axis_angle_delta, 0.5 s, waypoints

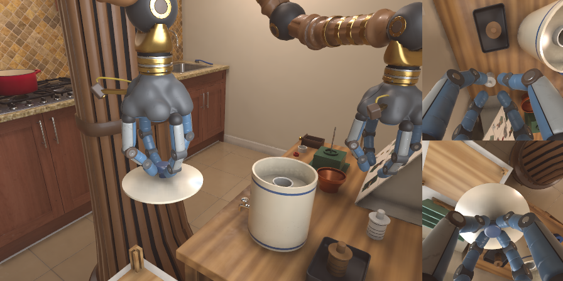R 502 -205 276, 0 0 -100, 0 100 0, 24, tips 0 -20 178, 21 2 178, 0 23 179, -23 2 179. L 751 191 250, 0 0 -100, -66 -75 0, 31, tips 0 25 179, 26 0 179, 0 -25 179, -26 0 179. Base. Camera 951 -454 545, -71 59 -39, 64 77 1

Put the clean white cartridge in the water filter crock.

right position: 0.0 0.1 0.1; rotation: -0.91 0.41 0.07 0.1; gripper: 0.9; thumb: 0.3 2.1 -1.4; index: -2.3 0.2 -1.3; middle: -0.4 -3.5 -2.5; ring: 3.1 0.1 -2.0
left position: -0.1 9.3 -5.2; rotation: 0.42 0.90 0.15 0.5; gripper: 3.1; thumb: 0.0 0.0 0.0; index: 0.0 0.0 0.0; middle: 0.0 0.0 0.0; ring: 0.0 0.0 0.0
base: 0.0 0.0 0.0
